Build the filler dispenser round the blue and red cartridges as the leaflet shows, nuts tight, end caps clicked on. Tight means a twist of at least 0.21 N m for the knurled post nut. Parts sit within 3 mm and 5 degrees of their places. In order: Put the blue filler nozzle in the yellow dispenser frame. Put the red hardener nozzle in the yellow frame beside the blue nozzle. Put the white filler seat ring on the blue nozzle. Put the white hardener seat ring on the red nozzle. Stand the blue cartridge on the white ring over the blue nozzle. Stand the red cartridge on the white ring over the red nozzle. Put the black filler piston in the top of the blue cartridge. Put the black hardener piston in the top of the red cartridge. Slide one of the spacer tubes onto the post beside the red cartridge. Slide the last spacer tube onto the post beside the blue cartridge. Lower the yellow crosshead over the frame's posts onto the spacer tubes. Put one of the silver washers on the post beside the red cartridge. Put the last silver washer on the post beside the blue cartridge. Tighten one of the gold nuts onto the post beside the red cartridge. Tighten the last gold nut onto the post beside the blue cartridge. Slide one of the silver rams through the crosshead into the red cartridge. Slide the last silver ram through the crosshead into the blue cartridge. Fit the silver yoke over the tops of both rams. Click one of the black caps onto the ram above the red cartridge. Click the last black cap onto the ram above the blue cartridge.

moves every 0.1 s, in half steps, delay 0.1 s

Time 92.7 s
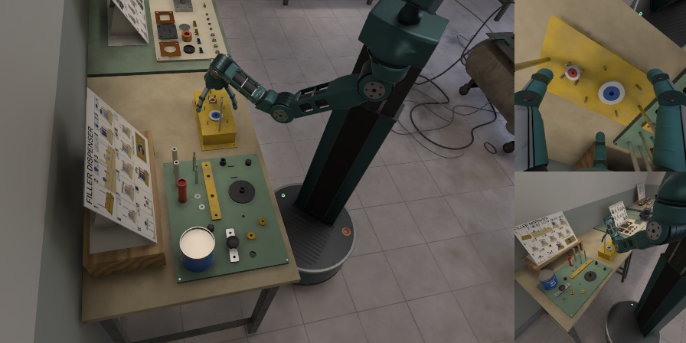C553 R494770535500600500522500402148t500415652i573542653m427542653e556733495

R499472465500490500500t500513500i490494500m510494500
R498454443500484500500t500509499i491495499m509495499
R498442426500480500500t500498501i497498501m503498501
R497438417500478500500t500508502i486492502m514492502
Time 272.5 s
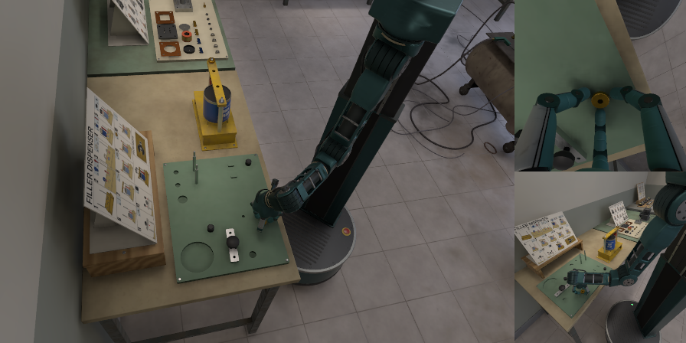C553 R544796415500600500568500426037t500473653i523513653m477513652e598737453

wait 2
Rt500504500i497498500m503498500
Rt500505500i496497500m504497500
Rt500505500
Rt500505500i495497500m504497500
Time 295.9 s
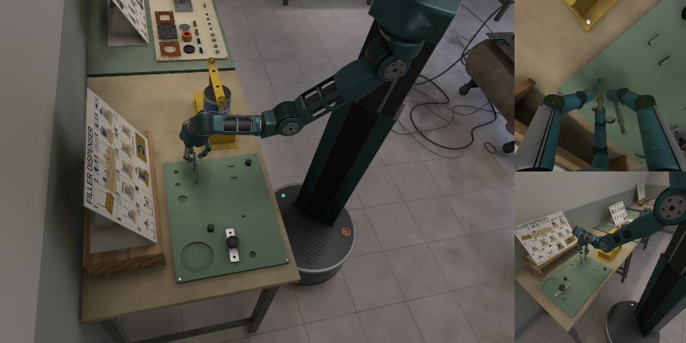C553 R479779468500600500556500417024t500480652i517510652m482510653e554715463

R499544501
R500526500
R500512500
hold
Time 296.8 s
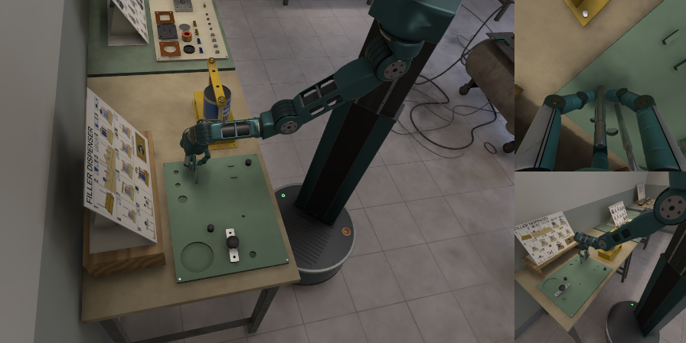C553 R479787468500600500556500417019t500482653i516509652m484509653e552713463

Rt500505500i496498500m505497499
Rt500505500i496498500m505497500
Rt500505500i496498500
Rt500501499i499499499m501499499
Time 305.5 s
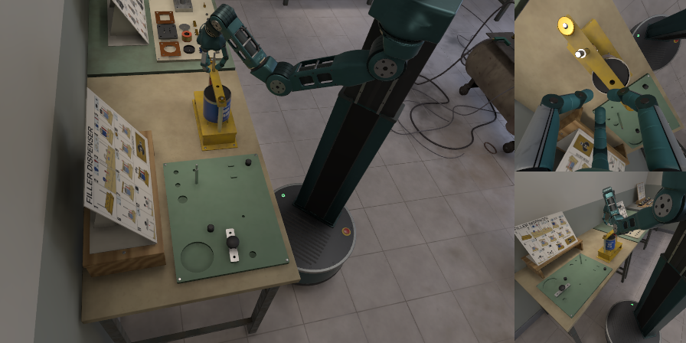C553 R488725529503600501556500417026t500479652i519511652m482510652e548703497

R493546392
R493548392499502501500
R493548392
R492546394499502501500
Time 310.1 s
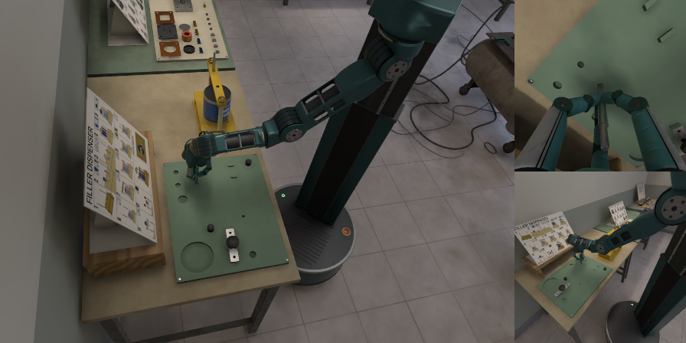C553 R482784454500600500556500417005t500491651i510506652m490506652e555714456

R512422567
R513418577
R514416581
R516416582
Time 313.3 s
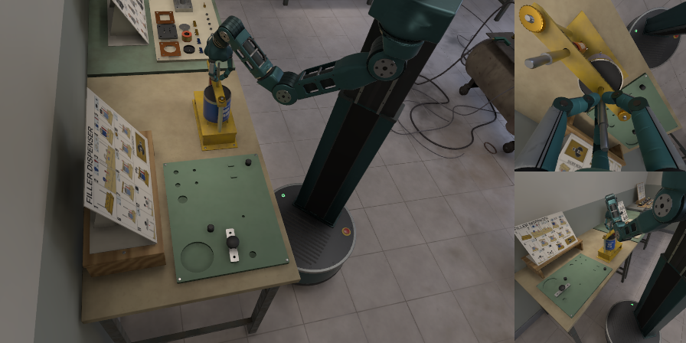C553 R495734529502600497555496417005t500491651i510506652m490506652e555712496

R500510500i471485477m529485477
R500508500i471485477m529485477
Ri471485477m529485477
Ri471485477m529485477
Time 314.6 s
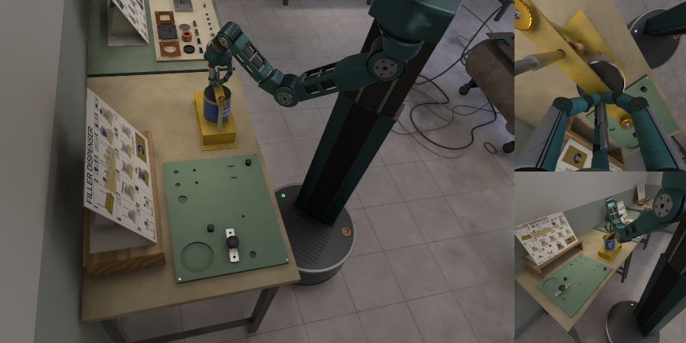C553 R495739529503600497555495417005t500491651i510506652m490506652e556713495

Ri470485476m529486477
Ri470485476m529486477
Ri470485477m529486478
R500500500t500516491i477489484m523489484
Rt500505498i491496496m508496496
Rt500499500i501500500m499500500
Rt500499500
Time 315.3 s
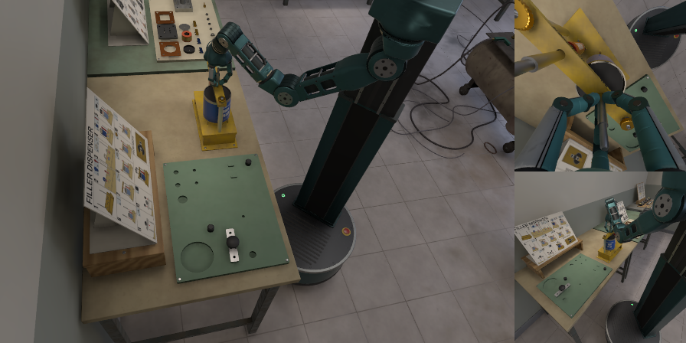C553 R495740529503600496555495417007t500490652i511506652m489506652e556714496

Rt500499499i501501499m499501499
Rt500498499i501501499m499501499
Rt500493500i504503500m495503500
Rt500487500i511506500m489506500
Rt500483501i514508501m486508501
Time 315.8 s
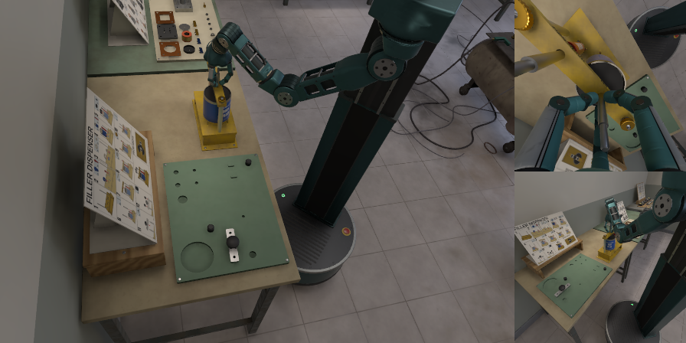C553 R495740529503600496555495417013t500486652i514508652m486508652e556714496

Rt500482501i516509501m485509501
Ri510506500
hold
Rm498501500
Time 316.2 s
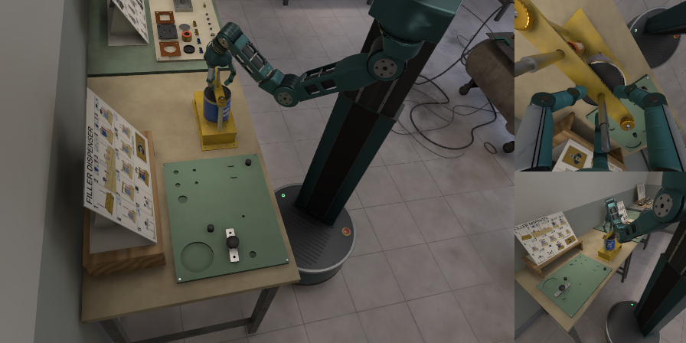C553 R495740529503600496555495417052t500466653i530517653m470517653e556714496

hold
R500496500
R500478500
R500456500
R500438500
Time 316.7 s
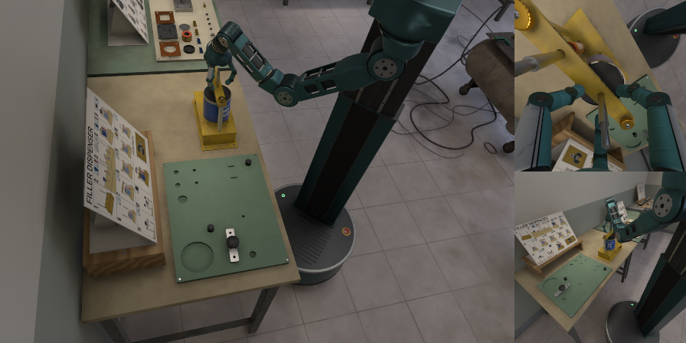C553 R495738529503600496555495417056t500464653i531518652m469518653e556713496

R500432497
R497434491500498500500
R493446482
R485478459500498500500
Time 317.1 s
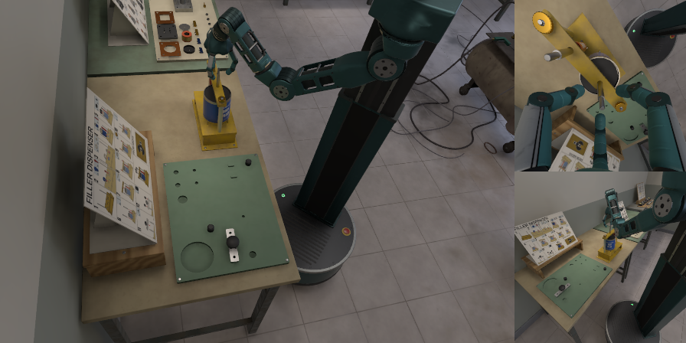C553 R495725528503600496556495417056t500464653i531518652m469518653e551707497

R477510433501496499500
R475532410501494499500
R476540398
R483544391500496500500
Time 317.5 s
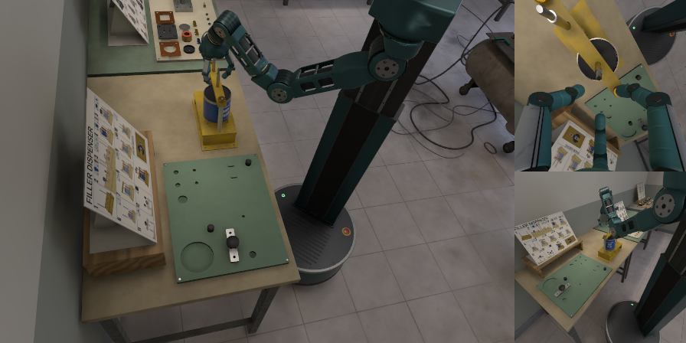C553 R491725517503600497558495419056t500464653i531518652m469518653e549707490

R490544390500496503500
R499544390
R505542390
R510542390500498500500
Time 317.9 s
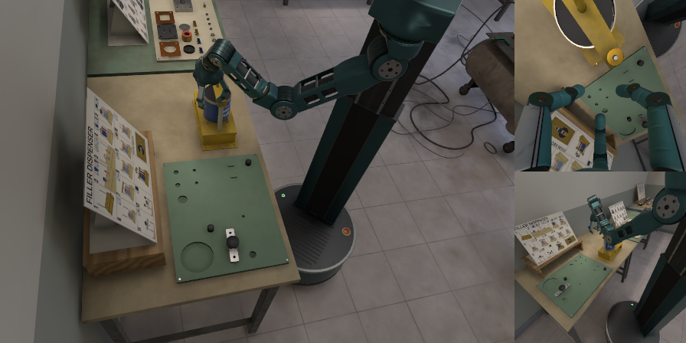C553 R489734494502600497560496420056t500464653i531518652m469518653e552713477

R516542393
R522544393
R527542393501500501500
R531542394
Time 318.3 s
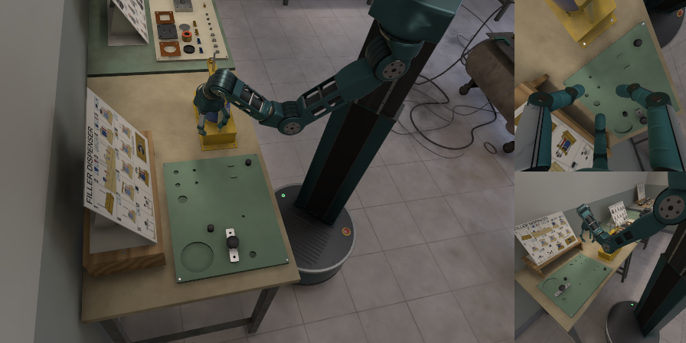C553 R492743472502600498560497420056t500464653i531518652m469518653e557718466

R534542394
R536544396500498500500
R537544397500496500500
R540544397500496500500
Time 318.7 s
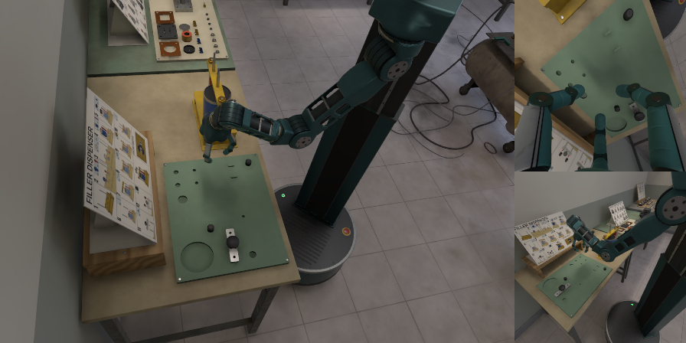C553 R498751450501600499561498421056t500464653i531518652m469518653e564722456

R540542397
R540542397500496500500
R540542397500496500500
R540542397499494501500
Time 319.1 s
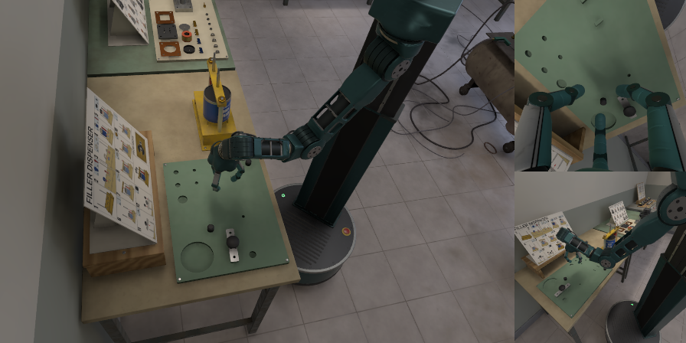C553 R506760429501600500563499422056t500464653i531518652m469518653e571724447

R537542397499494501500
R533542396499494501500
R530542396500494500500
R524542404
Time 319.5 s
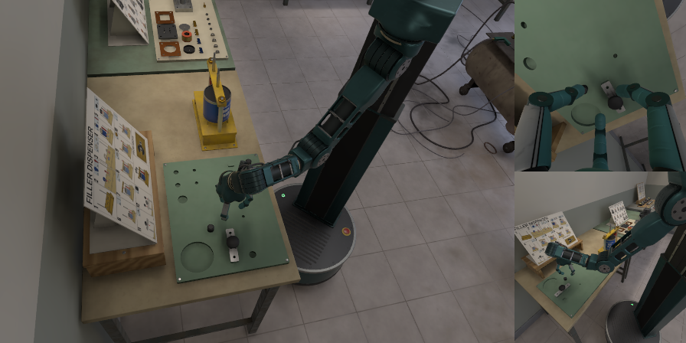C553 R514769408500600500566500425056t500464653i531518652m469518653e574722437

R517540420499496501500
R509540449
R506538477
R503524494500500500500
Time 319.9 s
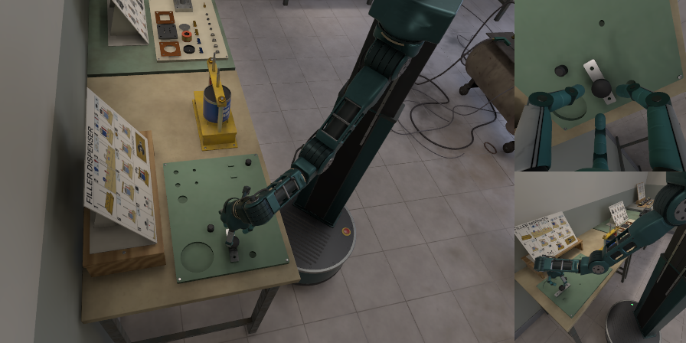C553 R518778391500600500568500427056t500464653i531518652m469518653e574715427

hold
hold
hold
R497516500
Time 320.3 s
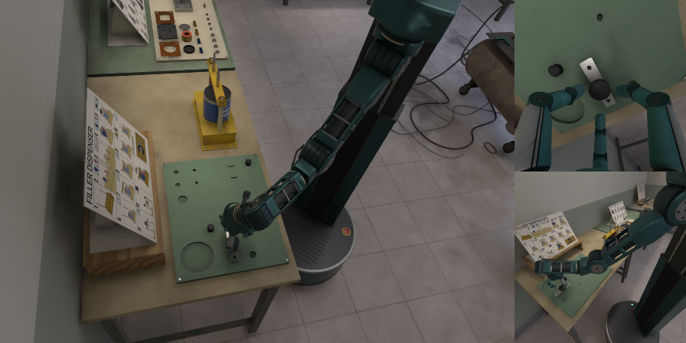C553 R518781391500600500568500427056t500464653i531518652m469518653e574714426

R497532500
R497538500
R499536499
R500528500
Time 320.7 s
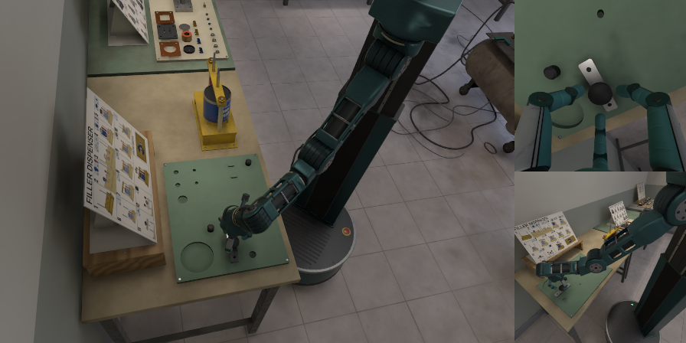C553 R518786390500600500568500427056t500464653i531518652m469518653e572713425

R500518500
R500510500
hold
hold
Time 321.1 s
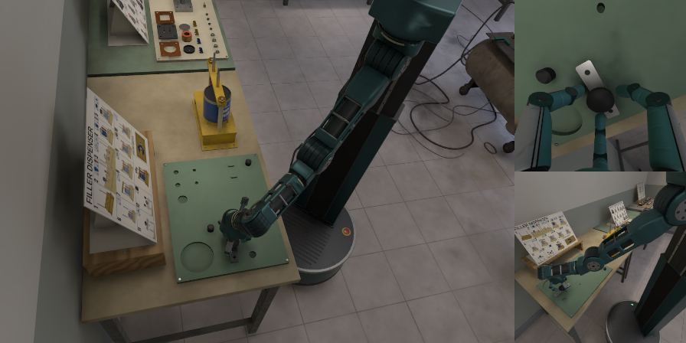C553 R518791390500600500568500427056t500464653i531518652m469518653e571710424

hold
Rt500506500i496498501m505497500
hold
Rt500506500i496498500m505497500
Rt500506500i495497500m505497500
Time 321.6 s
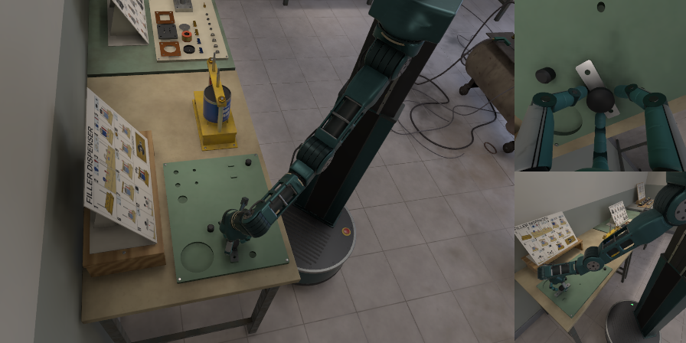C553 R518791390500600500568500427047t500469653i528516653m473516653e571710424

Rt500506500i495497500m505497500
Rt500501500i495497500m505497500
Rt500504498i496497498m504498498
Rt500510496i488493495m512493495
Rt500517493i481489490m519489490
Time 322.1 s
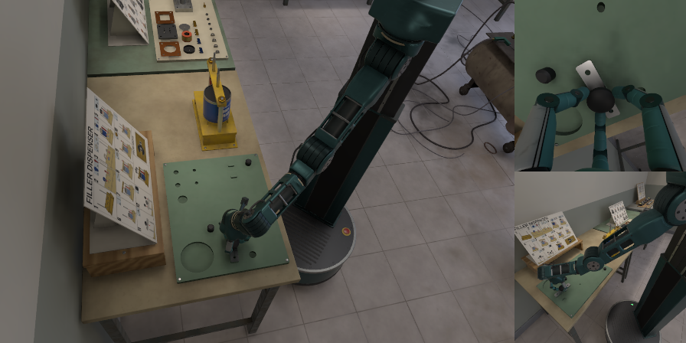C553 R518791390500600500568500427040t500472653i526515653m476514653e571710424

Rt500518492i478487489m521488489
R498490507t500517493
R496474515t500512496i485491494m514492494
R491460537
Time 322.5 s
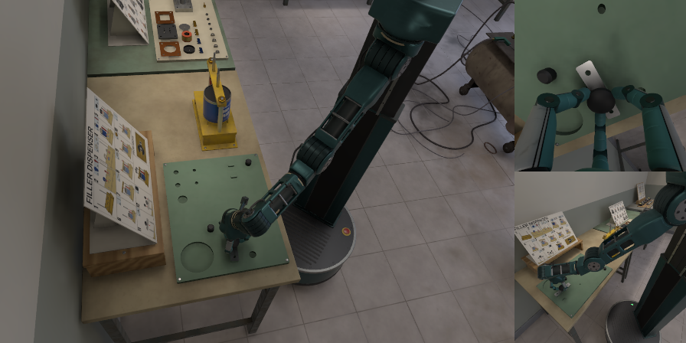C553 R517789391500600500568500427037t500474652i525514652m477513652e571711424

R485452562500502500500
R480450583t500514494i483490492m517490492
R474448592500502500500t500515494i481489491m519489491
R470446596t500517493i479488490m520488490
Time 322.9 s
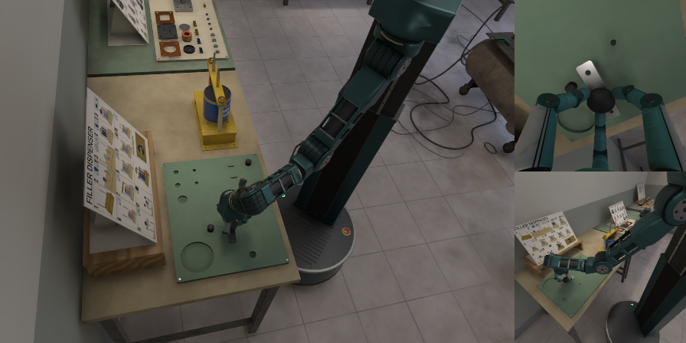C553 R514780404500600500567500426038t500474652i525514652m477513652e575720434

R467446596
R465446593500502500500
R463446591
R463446591
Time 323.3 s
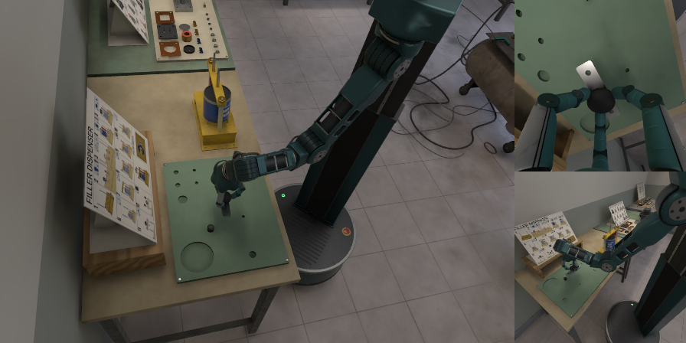C553 R507769424500600499566500425037t500474652i525514652m477513652e574725445

R463448591
R463446591
R463446591500498500500
R465446593
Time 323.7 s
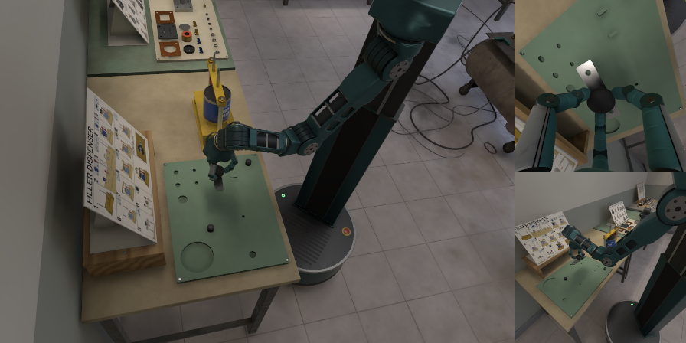C553 R500758443500600499566499425037t500474652i525514652m477513652e569725452

R465446593503496500500
R466446594
R467446593500496500500
R470446596500496500500
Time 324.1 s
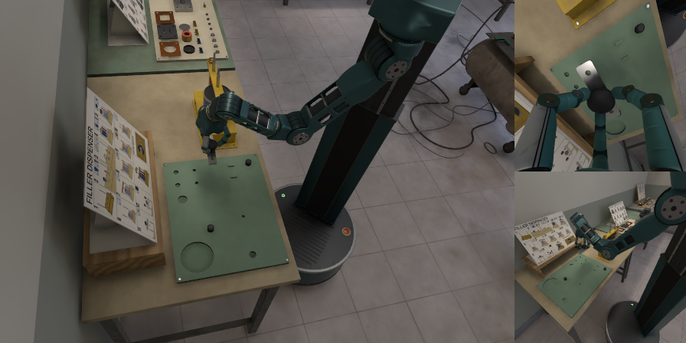C553 R493747462500600500568500427037t500474652i525514652m477513652e562721460

R473446596
R476444596501498501500
R481446596501496501500
R486446597
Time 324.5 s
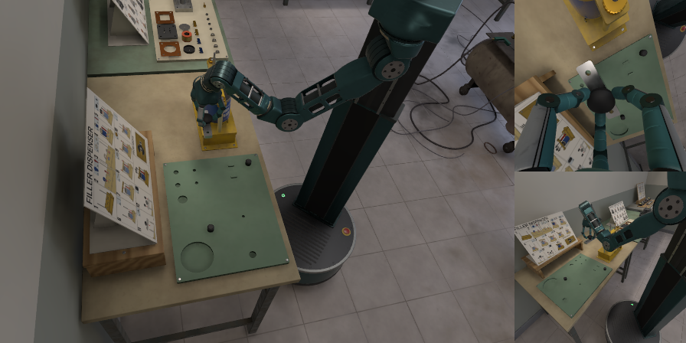C553 R487736482500600500570500428037t500474652i525514652m477513652e555716469

R490446599500496500500
R496446599
R500446600500498500500
R505446598
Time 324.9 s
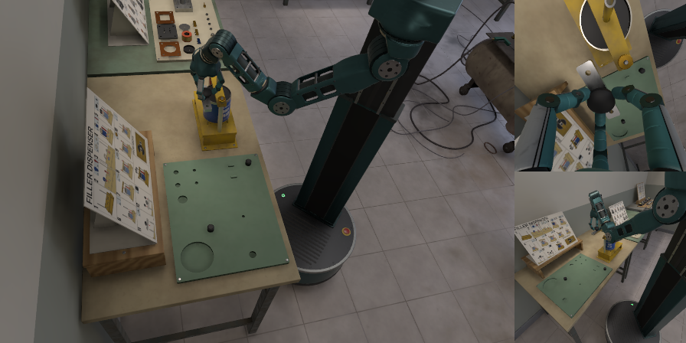C553 R485725502500600500572500430037t500474652i525514652m477513652e549710481

R511444598
R518446594
R523448589
R523460575
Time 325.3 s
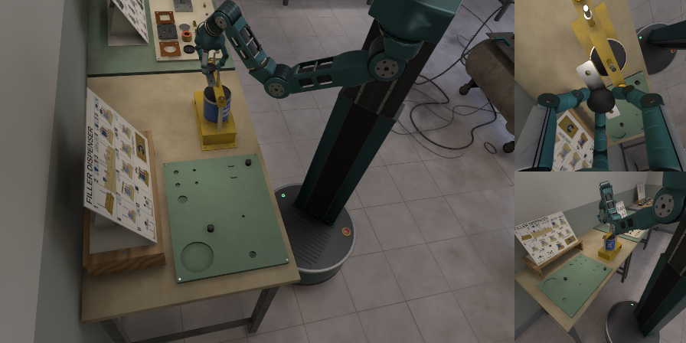C553 R488714522500600500572500430037t500474652i525514652m477513652e546703493

R519478557
R512494536500502500500
hold
hold
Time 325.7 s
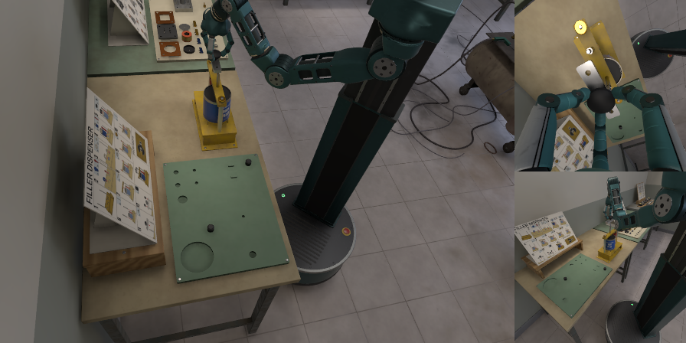C553 R491710532500600500571500430037t500474652i525514652m477513652e547699501

hold
R501498499
R501500501
R503502511
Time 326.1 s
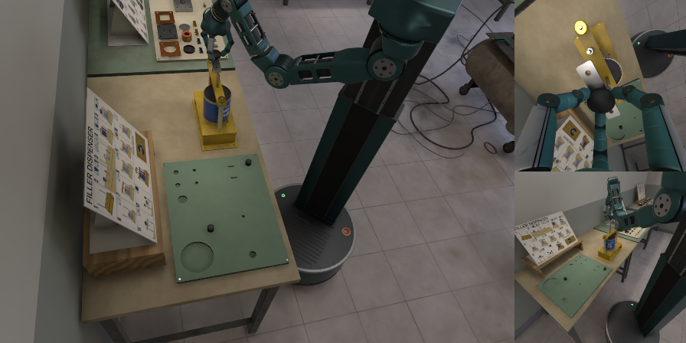C553 R491710532500600500571500430037t500474652i525514652m477513652e547699501

R503504520
R505506528
R507508530
R507510524500498500500
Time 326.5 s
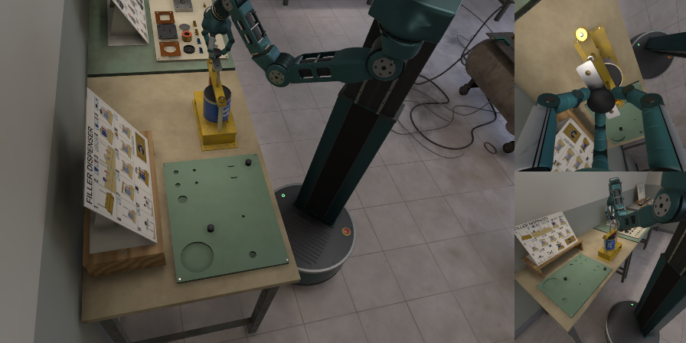C553 R492712537500600500571500430037t500474652i525514652m477513652e548699503

R505512514
R503514506
R500516500
R500520500
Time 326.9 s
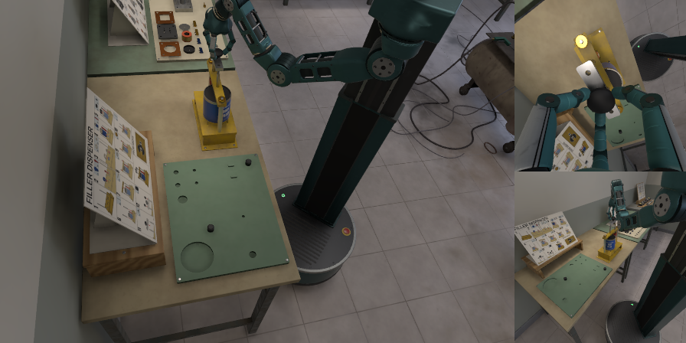C553 R493714539500600500572500430037t500474652i525514652m477513652e549700505

R503524500
R501524501
R501520501
hold
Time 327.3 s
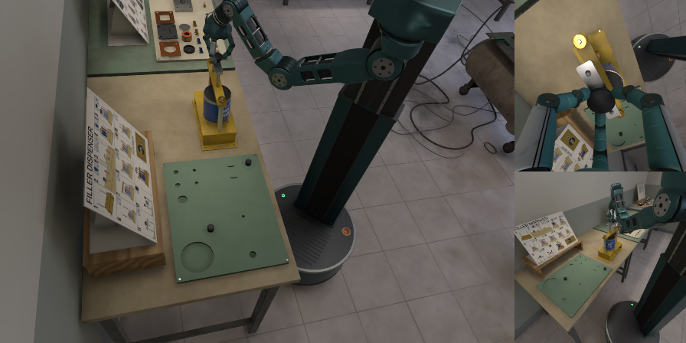C553 R493719540500600500572500430037t500474652i525514652m477513652e551703504

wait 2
R500500500t500512496i484490493m516491493
Rt500504499i494497498m506497498
Rt500499500i501500500m499500500
Rt500499500
Rt500498500i501501500m499501500
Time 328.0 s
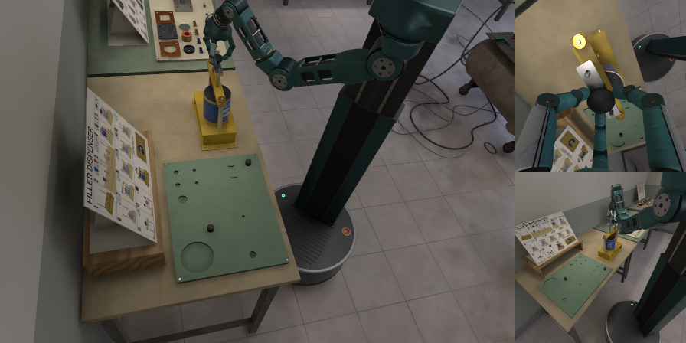C553 R493720540500600500572500430041t500472653i526515653m476514653e552704504

Rt500498500i502501500m498501500
Rt500494500i505503500m495503500
Rt500493500i506503500m494504500
Ri503502500
hold
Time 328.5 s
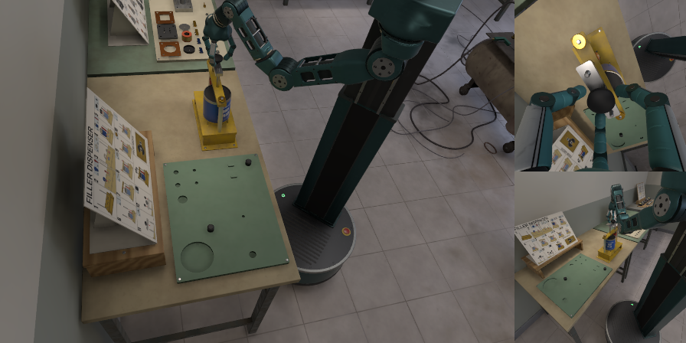C553 R493720540500600500572500430053t500465653i531518653m470517653e552704504

R500496500
R500486500
R500474500
R501468499
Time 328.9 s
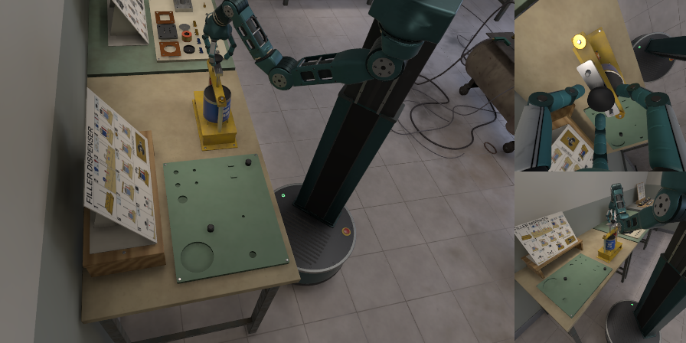C553 R493718540500600500572500430056t500464653i532518653m468518653e551703504

R501472499
R500482500
hold
hold
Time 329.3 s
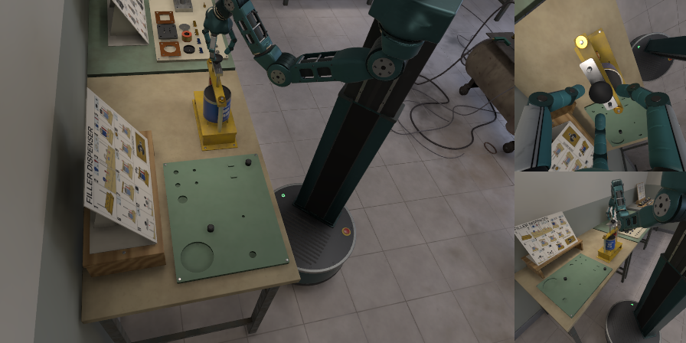C553 R493714540500600500572500430056t500464653i532518653m468518653e549700505

R495502477t500504500i497498500m503498500
R491504453500496500500t500506500i492495500m508495500
R490510423500494500500t500506500i494496500m506496500
R494518405500494500500t500506500i495497500m505497500
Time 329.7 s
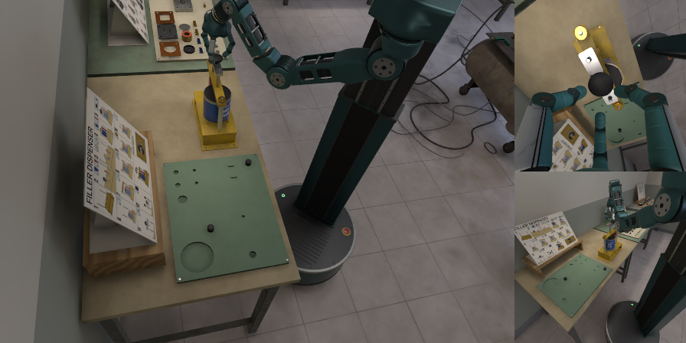C553 R492714534500600500573500431046t500468653i527516653m473516653e549701503

R509534400t500502499i498499499m502499499
R526546403t500505499i493496498m507496498
R545554412t500503500i498499500m502499500
R559554420500502500500t500503499i496498499m504498499
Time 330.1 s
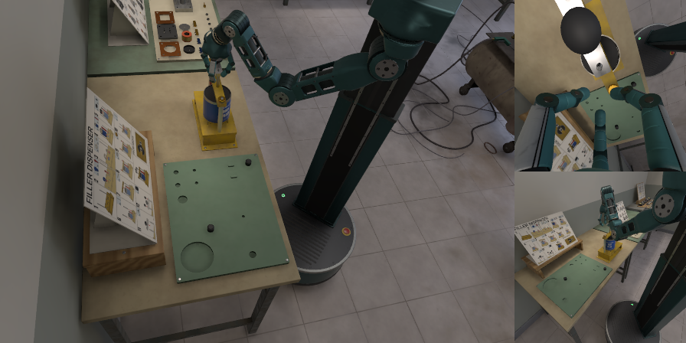C553 R494722513500600500574500433034t500474652i522512652m478512652e551710491

R572556430500506500500t500500501i501501501m499501501
R576558438499508499500
R576564446499506499500t500499501
R570572452499506499500
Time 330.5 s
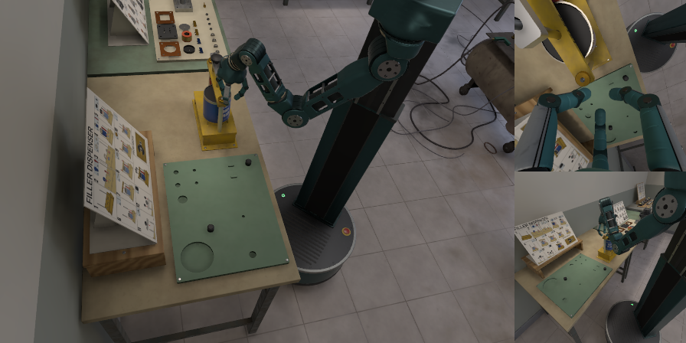C553 R509733500499600500571501430034t500475653i522512652m478512652e564723481

R559586460
R549596467
R544602468
R542602468
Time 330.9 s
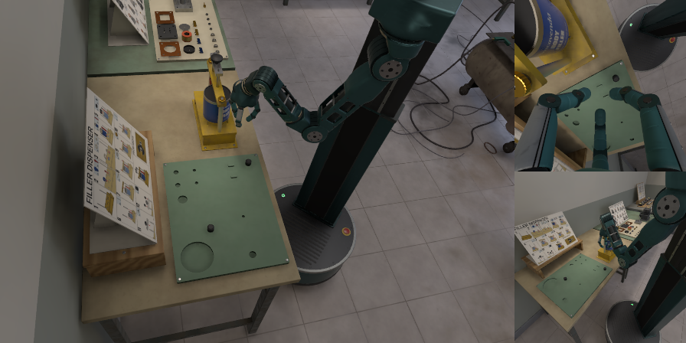C553 R521751492500600500570500429034t500474653i522513653m478513653e582734475

R540602467
R539600465
R535598464500498500500
R527592468500496500500
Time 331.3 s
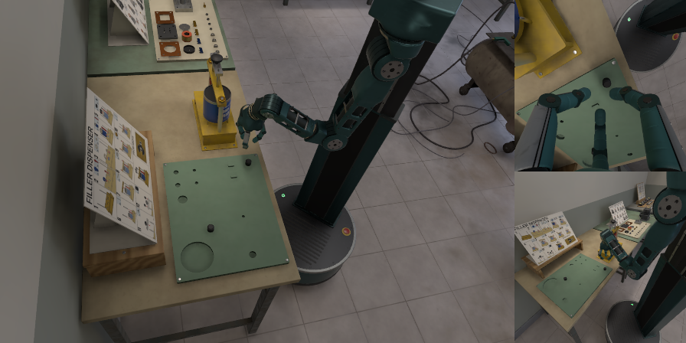C553 R529772485500600500570500429034t500474653i522513653m478513653e600739473

R516574479500496500500
R507554490
R501528496
hold
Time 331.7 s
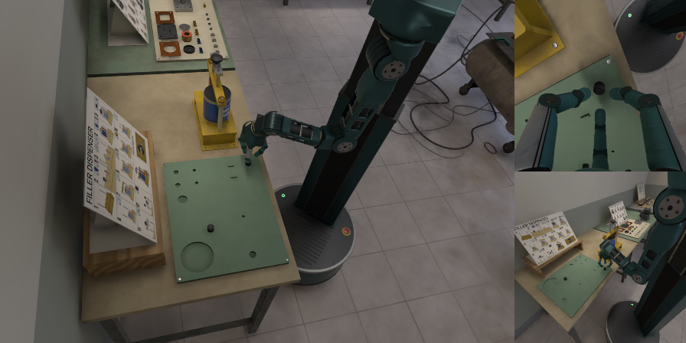C553 R532786481500600500572500430034t500474653i522513653m478513653e609740472

hold
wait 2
R499514501
R496530501
R497538503
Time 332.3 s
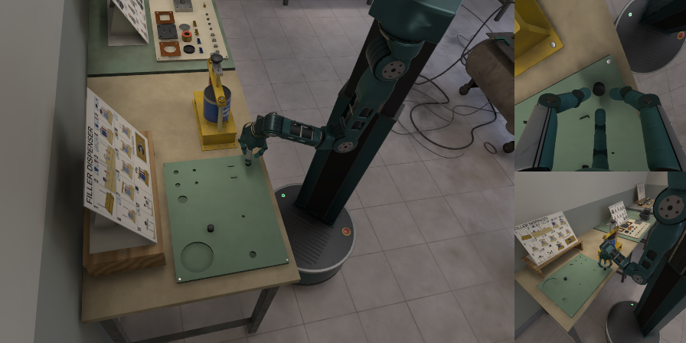C553 R532787481500600500572500430034t500474653i522513653m478513653e609740472

R499534501
R500526500
R500518500
R500510500
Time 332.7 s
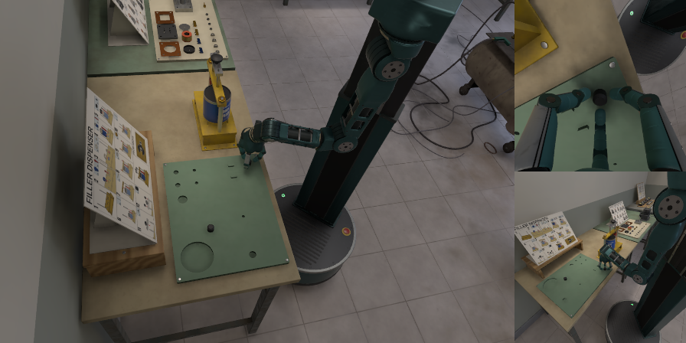C553 R531794481500600500572500430034t500474653i522513653m478513653e609740472

R500504500
hold
hold
Rt500506500i495497500m505497500
hold
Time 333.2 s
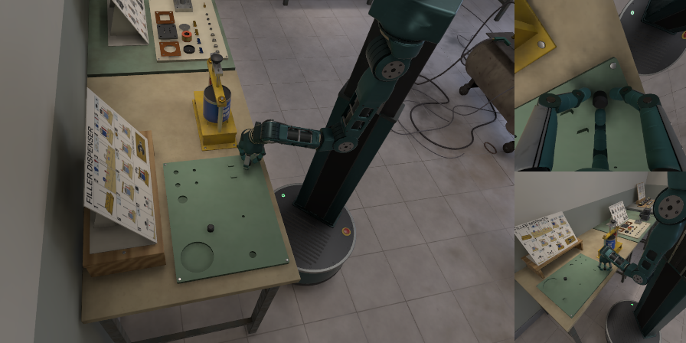C553 R531796481500600500572500430034t500474653i522513653m478513653e610740472

Rt500506500i495497500
Rt500506500i495497500m505497500
Rt500506500i495497500m505497500
Rt500501500i499500500m502499500
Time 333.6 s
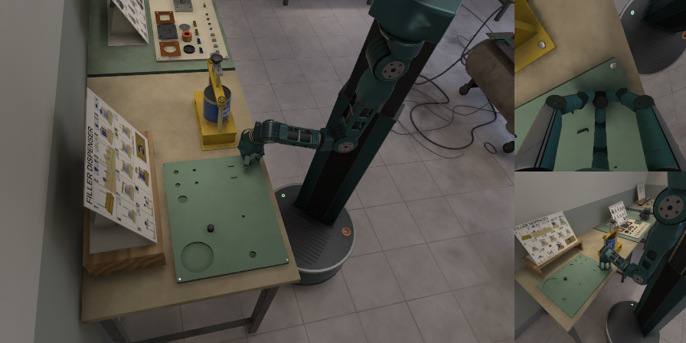C553 R531796481500600500572500430021t500482653i517510653m484510653e610740472

R500500500t500505497i494496496m505497497
Rt500509495i488493493m511494494
Rt500513493i485491491m514492491
Rt500512494i486492492m514492492
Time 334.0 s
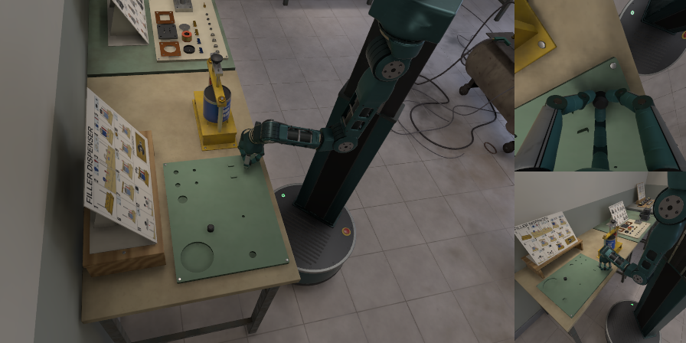C553 R531796481500600500572500430019t500483653i516509652m485509652e610740472

R499488504
R494468511t500511495i486492493m513493493
R485444525500502500500
R478428543500504500500
